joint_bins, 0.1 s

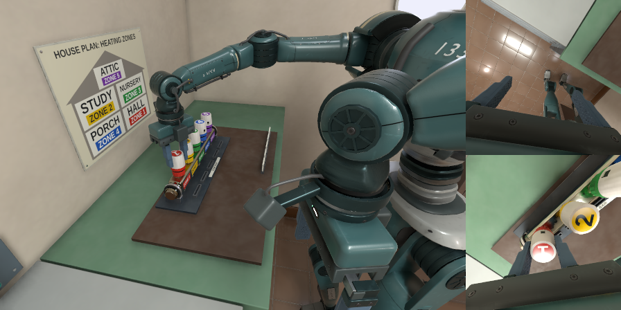R joints 89 16 -102 52 -83 80 -99, 605 -144 137, 0 -1 -100, -72 -70 0, 40. L joints -32 130 28 123 -67 64 -132, 369 270 236, 0 0 -100, 0 -100 0, 110. Torso joints 490. Base. Camera 488 437 520, -6 -84 -54, -100 7 0

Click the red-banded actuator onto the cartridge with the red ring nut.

128 128 128 130 127 127 130 120 128 128 128 128 128 128 128 255 128 128 128 128
